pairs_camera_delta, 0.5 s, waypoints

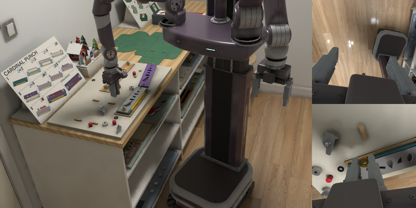R -198 -53 1789, 7 82 56, 53 -51 68, 18. L 385 -24 1241, 7 82 57, -80 -29 53, 94. Base. Camera 1048, -7 -82 -56

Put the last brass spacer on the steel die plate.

R: position x=+66 y=-42 z=+55 rotation rx=+3.3 ry=+37.8 rz=+25.6 grip=-18 | L: position x=+0 y=+0 z=+0 rotation rx=-0.1 ry=+0.0 rz=+0.0 | base forward=+0 left=+0 turn_left=+0.0
